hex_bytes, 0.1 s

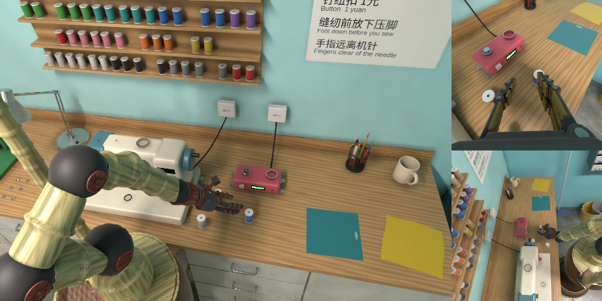R -24 1019 718, 62 71 33, 48 -1 -88, 51. Camera 1126, -4 71 70, 100 5 0

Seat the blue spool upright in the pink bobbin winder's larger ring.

7CD84F8147BD8388409D6
